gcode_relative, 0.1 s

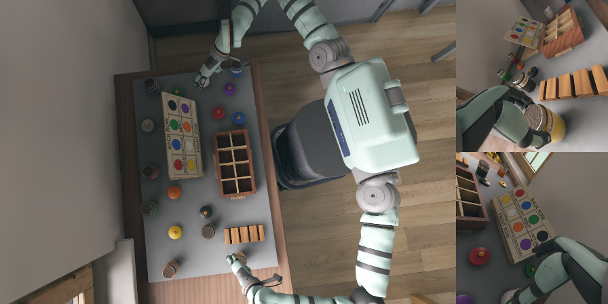R 496 -302 168, 0 0 -100, 94 34 0, 81, tips 13 -10 103, 18 89 104, 3 90 105. L 571 350 76, 0 0 -100, -55 83 0, 43, tips 13 -10 104, 18 -66 105, 3 -66 105. Base. Camera 541 98 1105, -4 -14 -99, -96 27 0

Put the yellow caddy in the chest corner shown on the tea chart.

T2 G91 G1 X-3.1 Y-8.0 Z14.6 A0.0 B0.0 C0.0 S27.9
